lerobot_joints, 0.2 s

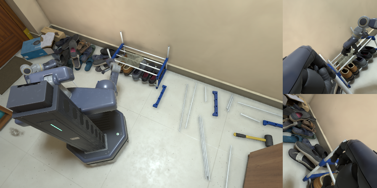R joints -32 19 51 106 20 -73 -39, 539 -198 374, 33 11 -94, 90 28 34, 18, tips 17 23 107, 17 70 108, 6 43 74, -10 41 66, -21 39 60. L joints 48 48 -30 111 91 -94 -21, 420 139 578, 13 -45 -89, -42 78 -46, 0, tips 21 -43 80, 17 -48 124, 6 -44 75, -10 -40 67, -22 -38 60. Torso joints 43. Base. Camera -473 -378 1586, 48 -4 -88, -18 -98 -5
{"right_j1.pos": -32.1, "right_j2.pos": 18.7, "right_j3.pos": 51.2, "right_j4.pos": 106.2, "right_j5.pos": 20.4, "right_j6.pos": -72.7, "right_j7.pos": -38.9, "right_grip.pos": 19, "right_thumb_x.pos": 17.0, "right_thumb_y.pos": 23.5, "right_thumb_z.pos": 106.6, "right_index_x.pos": 16.9, "right_index_y.pos": 70.4, "right_index_z.pos": 108.0, "right_middle_x.pos": 6.0, "right_middle_y.pos": 43.4, "right_middle_z.pos": 73.9, "right_ring_x.pos": -9.7, "right_ring_y.pos": 40.7, "right_ring_z.pos": 66.3, "right_little_x.pos": -21.1, "right_little_y.pos": 39.1, "right_little_z.pos": 59.6, "left_j1.pos": 47.5, "left_j2.pos": 47.7, "left_j3.pos": -30.2, "left_j4.pos": 111.4, "left_j5.pos": 90.7, "left_j6.pos": -94.5, "left_j7.pos": -20.7, "left_grip.pos": 0, "left_thumb_x.pos": 21.2, "left_thumb_y.pos": -43.5, "left_thumb_z.pos": 80.5, "left_index_x.pos": 17.2, "left_index_y.pos": -47.5, "left_index_z.pos": 124.3, "left_middle_x.pos": 6.2, "left_middle_y.pos": -43.5, "left_middle_z.pos": 74.7, "left_ring_x.pos": -9.9, "left_ring_y.pos": -40.1, "left_ring_z.pos": 66.6, "left_little_x.pos": -22.0, "left_little_y.pos": -38.4, "left_little_z.pos": 60.0, "t1.pos": 42.6, "forward.pos": 0.0, "left.pos": 0.0, "turn_left.pos": 0.0}

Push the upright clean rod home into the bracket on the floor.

{"right_j1.pos": -32.0, "right_j2.pos": 19.0, "right_j3.pos": 51.1, "right_j4.pos": 106.1, "right_j5.pos": 20.2, "right_j6.pos": -72.8, "right_j7.pos": -38.9, "right_grip.pos": 19, "right_thumb_x.pos": 16.7, "right_thumb_y.pos": 24.3, "right_thumb_z.pos": 106.8, "right_index_x.pos": 16.9, "right_index_y.pos": 70.3, "right_index_z.pos": 108.0, "right_middle_x.pos": 6.0, "right_middle_y.pos": 43.7, "right_middle_z.pos": 73.3, "right_ring_x.pos": -9.8, "right_ring_y.pos": 40.7, "right_ring_z.pos": 65.8, "right_little_x.pos": -20.9, "right_little_y.pos": 39.0, "right_little_z.pos": 59.6, "left_j1.pos": 47.8, "left_j2.pos": 45.9, "left_j3.pos": -31.4, "left_j4.pos": 111.4, "left_j5.pos": 89.2, "left_j6.pos": -95.1, "left_j7.pos": -22.2, "left_grip.pos": 0, "left_thumb_x.pos": 21.3, "left_thumb_y.pos": -43.9, "left_thumb_z.pos": 80.1, "left_index_x.pos": 16.2, "left_index_y.pos": -49.5, "left_index_z.pos": 124.3, "left_middle_x.pos": 6.2, "left_middle_y.pos": -43.5, "left_middle_z.pos": 74.6, "left_ring_x.pos": -10.0, "left_ring_y.pos": -39.5, "left_ring_z.pos": 66.5, "left_little_x.pos": -22.0, "left_little_y.pos": -38.4, "left_little_z.pos": 60.7, "t1.pos": 41.5, "forward.pos": 0.0, "left.pos": 0.0, "turn_left.pos": 0.0}
